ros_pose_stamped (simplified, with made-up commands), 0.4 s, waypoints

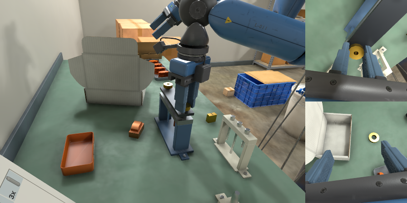R 608 -298 267, 72 -6 -69, 8 -98 17, 94. L 542 110 152, 0 0 -100, -75 -66 0, 28. Base. Camera 646 540 399, -4 -87 -49, -100 3 3
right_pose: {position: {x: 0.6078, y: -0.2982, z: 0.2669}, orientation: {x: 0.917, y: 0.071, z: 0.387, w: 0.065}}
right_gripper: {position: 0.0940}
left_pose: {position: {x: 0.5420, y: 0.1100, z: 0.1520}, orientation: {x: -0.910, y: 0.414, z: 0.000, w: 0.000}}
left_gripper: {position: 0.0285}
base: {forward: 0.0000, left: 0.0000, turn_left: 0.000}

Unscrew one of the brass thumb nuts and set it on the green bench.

right_pose: {position: {x: 0.6078, y: -0.2983, z: 0.2670}, orientation: {x: 0.917, y: 0.071, z: 0.387, w: 0.065}}
left_pose: {position: {x: 0.5421, y: 0.1100, z: 0.1525}, orientation: {x: -0.977, y: 0.212, z: 0.000, w: 0.000}}
left_gripper: {position: 0.0395}
